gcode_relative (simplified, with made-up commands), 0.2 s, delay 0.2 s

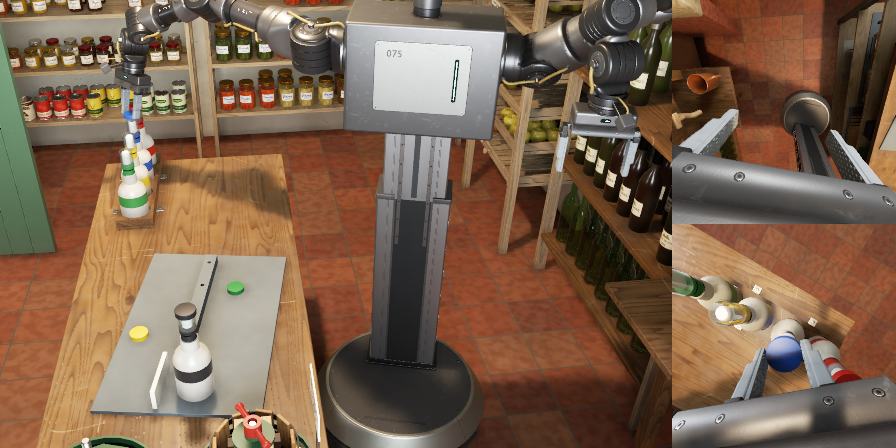R -164 -850 253, 21 -13 -97, -52 -86 0, 41. L 430 343 504, 0 0 -100, 0 -100 0, 110. Base. Camera 1719 36 1187, -82 -12 -55, -15 99 1

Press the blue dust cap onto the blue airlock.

T1 G91 G1 X0.1 Y-0.5 Z-4.0 A0.0 B0.0 C0.0 S29.5
